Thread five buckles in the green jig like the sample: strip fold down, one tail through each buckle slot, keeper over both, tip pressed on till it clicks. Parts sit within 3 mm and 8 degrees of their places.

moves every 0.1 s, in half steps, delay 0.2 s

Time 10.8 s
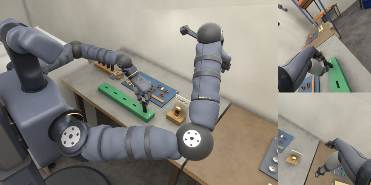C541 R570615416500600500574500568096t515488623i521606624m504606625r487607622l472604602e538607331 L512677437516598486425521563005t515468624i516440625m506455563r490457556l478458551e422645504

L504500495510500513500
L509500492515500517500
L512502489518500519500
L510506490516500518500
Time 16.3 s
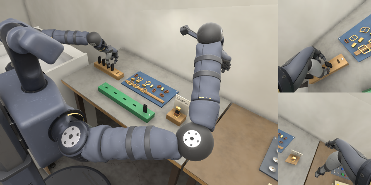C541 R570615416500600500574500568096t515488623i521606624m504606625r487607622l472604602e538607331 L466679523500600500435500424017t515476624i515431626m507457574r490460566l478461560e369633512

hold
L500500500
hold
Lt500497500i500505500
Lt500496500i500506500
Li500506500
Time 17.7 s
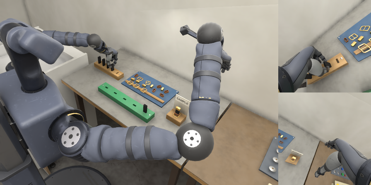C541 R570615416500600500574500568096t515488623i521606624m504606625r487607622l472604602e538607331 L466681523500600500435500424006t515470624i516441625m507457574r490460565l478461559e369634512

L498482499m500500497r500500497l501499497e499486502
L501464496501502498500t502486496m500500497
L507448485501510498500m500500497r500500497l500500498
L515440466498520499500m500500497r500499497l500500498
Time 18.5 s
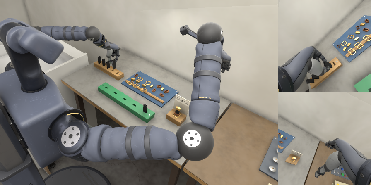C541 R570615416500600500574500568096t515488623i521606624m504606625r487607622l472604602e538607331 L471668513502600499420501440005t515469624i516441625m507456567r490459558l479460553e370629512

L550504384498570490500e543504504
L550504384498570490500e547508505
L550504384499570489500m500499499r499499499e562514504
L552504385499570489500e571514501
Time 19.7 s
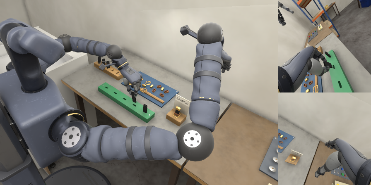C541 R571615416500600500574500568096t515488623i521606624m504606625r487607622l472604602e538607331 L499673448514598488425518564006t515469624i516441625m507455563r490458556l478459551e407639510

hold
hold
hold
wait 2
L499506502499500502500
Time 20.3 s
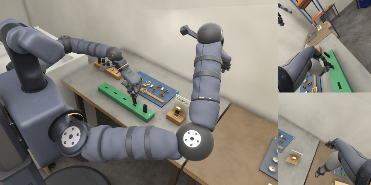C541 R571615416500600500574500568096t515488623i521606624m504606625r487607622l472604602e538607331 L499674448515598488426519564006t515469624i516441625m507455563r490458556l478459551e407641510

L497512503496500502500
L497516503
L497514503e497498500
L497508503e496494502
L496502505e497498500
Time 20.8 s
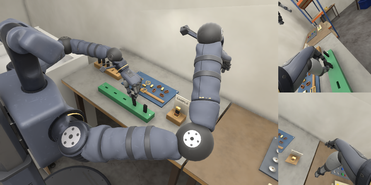C541 R571615416500600500574500568096t515488623i521606624m504606625r487607622l472604602e538607331 L499676448514598486426520564006t515469624i516441625m507455563r490458556l478459551e407642510

L498500499505500507500
L504500495510500513500
L510500490515500517500
L512502489518500519500
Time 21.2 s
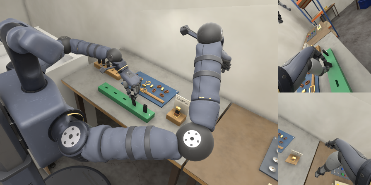C541 R570615416500600500574500568096t515488623i521606624m504606625r487607622l472604602e538607331 L499678449512598487425518564006t515469624i516441625m507455563r490458556l478459551e407641510

L512506492516500518500
L509508492511500512500
L505512494506500505500
L503514497
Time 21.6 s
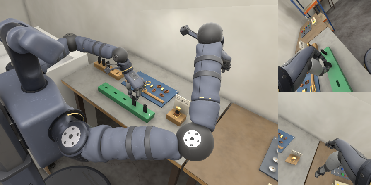C541 R571615416500600500574500568096t515488623i521606624m504606625r487607622l472604602e538607331 L500678448499600498424501565006t515469624i516441625m507455563r490458556l478459551e416635507

hold
L500504500
hold
hold
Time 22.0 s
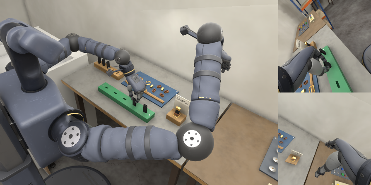C541 R570615416500600500574500568096t515488623i521606624m504606625r487607622l472604602e538607331 L501681447497600501424497565006t515469624i516441625m507455563r490458556l478459551e419635506

Lt501489497i502510497r500499500
Lt500496499i500504499r500499500
Lt500501500i500499500r500501500
Lt500502500i500498500r500501500
Lt500503500i500497500
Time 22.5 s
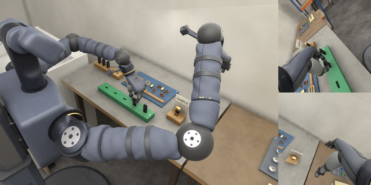C541 R570615416500600500574500568096t515488623i521606624m504606625r487607622l472604602e538607331 L501681447497600501424497565006t515469624i516440626m507455563r490457556l478459551e419635506

Lt500504500i499496500
Lt500506500i499493500m500501505r500500503l500500503
Lt500503500m500501504r500501503l500501503
Lm499501507r500501507l501502506
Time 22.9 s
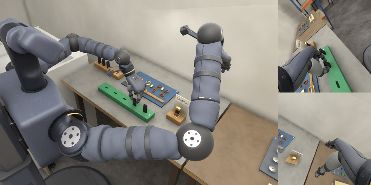C541 R571615416500600500574500568096t515488623i521606624m504606625r487607622l472604602e538607331 L501681447497600501424497565011t515473624i515437626m507455563r490458556l478459551e419636506

Ll500501504
L500496500m500499504
L500484500m500499503r500500502l500500502
L499468502500498500500m500500502r500500502
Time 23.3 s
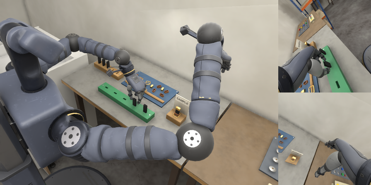C541 R571615416500600500574500568096t515488623i521606624m504606625r487607622l472604602e538607331 L501681447497600501424497565017t515476624i515431626m506457570r490459562l478461557e419636506

L493458512500494500500m500500502r500500502
L486456527500486500500m500500502l501500501
L469468557500468500500e440472523
L455480587501452498500
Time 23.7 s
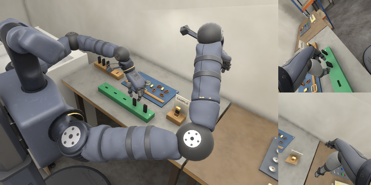C541 R571615416500600500574500568096t515488623i521606624m504606625r487607622l472604602e538607331 L501675448497600501423497564017t515476624i515430626m506456572r490459565l478461558e418633507

L446492605501444498500
L442498610501442498500
L443500611500440500500
L443498611502440501500e408492505
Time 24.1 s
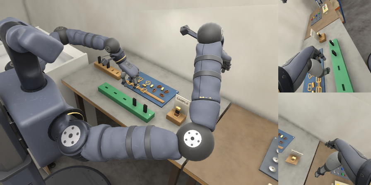C541 R570615416500600500574500568096t515488623i521606624m504606625r487607622l472604602e538606331 L492670464498600500407498537017t515476624i515430626m506456574r490459566l479461559e402629512

L443498611503440500500e412494501
L442498610503440500500e421494495
L443498611501440498500
L443498611501440498500
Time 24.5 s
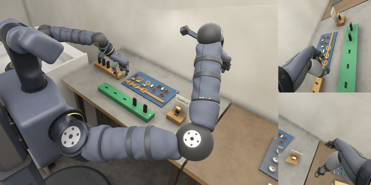C541 R571615416500600500574500568096t515488623i521606624m504606625r487607622l472604602e538607331 L480670488498600500400498494017t515476624i515430626m506456574r490459566l479461559e381628513

L443498611500440500500
L444500607502442501500
L452502595503448500500
L460506578501458498500e479498494
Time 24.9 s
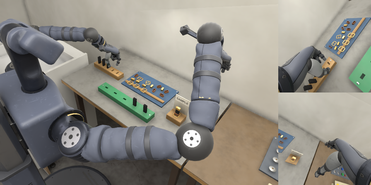C541 R570615416500600500574500568096t515488623i521606624m504606625r487607622l472604602e537607332 L468670512499600499413499451017t515476624i515430626m506456574r490459566l479461559e367628512

L474510554500472500500
L485512531502484501500
hold
L497502503
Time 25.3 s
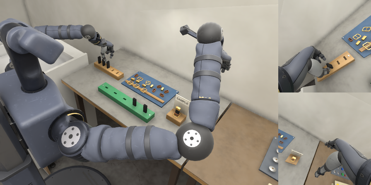C541 R570615416500600500574500568096t515488623i521606624m504606625r487607622l472604602e538607331 L459671529500600500432500426017t515476624i515430626m506456574r490459566l479461559e362629510

L500500500500500500500
hold
hold
hold
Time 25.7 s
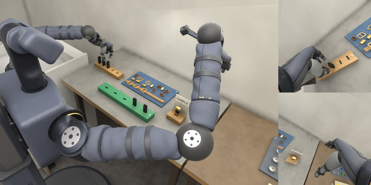C541 R570615416500600500574500568096t515488623i521606624m504606625r487607622l472604602e538607331 L459672530500600500434500425017t515476624i515430626m506456574r490459566l479461559e361629510

hold
hold
hold
L501508498
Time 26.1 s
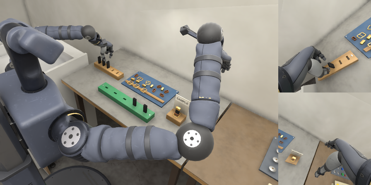C541 R570615416500600500574500568096t515488623i521606624m504606625r487607622l472604602e538607331 L459672530500600500434500425017t515476624i515430626m506456574r490459566l479461559e361629510

L501518498
L501530498
L501536498
L501530498
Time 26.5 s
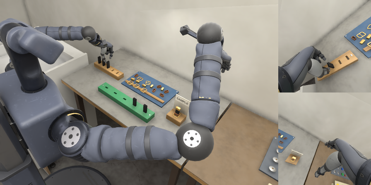C541 R570615416500600500574500568096t515488623i521606624m504606625r487607622l472604602e538607331 L459674530499600500434500425017t515476624i515430626m506456574r490459566l479461559e362630510

L498520499
L500508500501500498500
hold
hold
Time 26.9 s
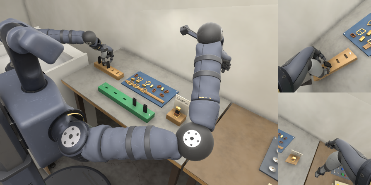C541 R570615416500600500574500568096t515488623i521606624m504606625r487607622l472604602e538607331 L459680530500600500434500425017t515476624i515430626m506456574r490459566l479461559e362632510

hold
hold
Lt500495500i500507500
hold
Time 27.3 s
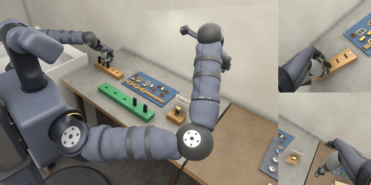C541 R570615416500600500574500568096t515488623i521606624m504606625r487607622l472604602e538607331 L459680530500600500434500425017t515476624i515430626m506456574r490459566l479461559e361632510

Lt500495500i501507500
Lt500495500i501507500
Lt500496500i501507500
Lt500499500i500503499
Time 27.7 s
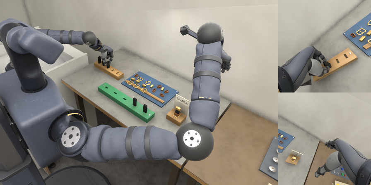C541 R570615416500600500574500568096t515488623i521606624m504606625r487607622l472604602e538607331 L459680530500600500434500425009t515471624i515437626m506456574r490459566l479461559e361632510

Lt501494498i501508497m500500499
Lt501488496i502512495m500500497r500500497l500500498
Lt502484495i503514495
Li502513495m500500497r500500497l501500497
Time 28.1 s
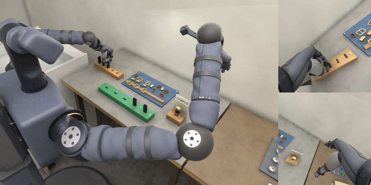C541 R570615416500600500574500568096t515488623i521606624m504606625r487607622l472604602e538607331 L459680530500600500434500425007t515471625i516440626m506456574r490459566l479461559e361632510

L498490499i502514495m500500497r500500497
L498474499m500500497l501499498
L502456491500504500500m500500497r500500497l500500498
L509440476498514499500
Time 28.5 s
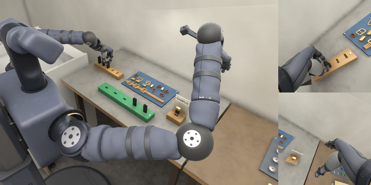C541 R570615416500600500574500568096t515488623i521606624m504606625r487607622l472604602e538607331 L459680530500600500434500425005t515469624i516441625m506456570r490459562l479461556e361632510

L519442451497532497500m500500497r500499497l500500498
L532462423497550495500e500488500
L538486402496564492500e507494501
L542498395496570492500m500500497r500499498l500499498e510498503
